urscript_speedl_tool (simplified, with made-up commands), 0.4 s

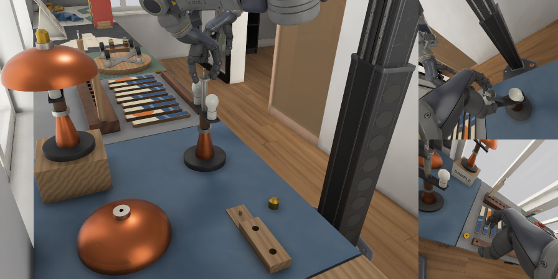R 29 316 1119, 0 100 0, -97 0 -25, 55, tips 15 12 124, 24 81 125, 6 82 125, -10 40 66, -22 40 59. L -12 302 843, 0 100 1, -79 0 -61, 38, tips 16 -20 124, 23 -74 126, 7 -74 125, -10 -41 66, -21 -39 60. Base. Camera 1348, 0 51 86, 100 0 0

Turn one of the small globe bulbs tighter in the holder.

right: speedl(in_tool([0.000, 0.000, 0.000, 0.00, 0.00, 0.00]), a=5)
right: rq_move(109)
right: set_thumb([0.000, 0.000, 0.000])
right: set_index([0.000, 0.000, 0.000])
right: set_middle([0.000, 0.000, 0.000])
right: set_ring([0.000, 0.000, 0.000])
right: set_little([0.000, 0.000, 0.000])
left: speedl(in_tool([0.000, 0.000, -0.087, 0.00, 0.00, -0.23]), a=5)
left: rq_move(154)
left: set_thumb([0.000, 0.000, 0.000])
left: set_index([0.000, 0.000, 0.000])
left: set_middle([0.000, 0.000, 0.000])
left: set_ring([0.000, 0.000, 0.000])
left: set_little([0.000, 0.000, 0.000])
set_base([0.000, 0.000, 0.000])
